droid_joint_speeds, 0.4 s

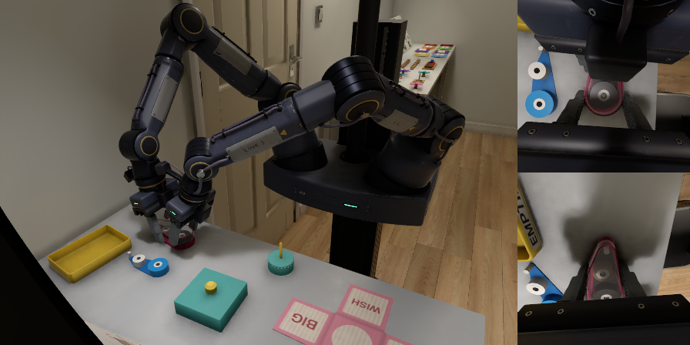R joints 23 39 6 96 -16 44 -94, 477 -299 14, 1 21 -98, -100 5 0, 47. L joints -28 74 22 63 -27 47 -38, 479 -246 33, -1 -37 -93, -100 3 0, 56. Torso joints 484. Base. Camera 983 273 544, -76 -46 -46, -51 86 -3

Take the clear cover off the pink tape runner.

[0.00, 0.00, 0.00, 0.00, 0.00, 0.00, 0.00, 0.38, 0.00, 0.00, 0.00, 0.00, 0.00, 0.00, 0.00, 0.59, 0.000, 0.000, 0.000, 0.000]
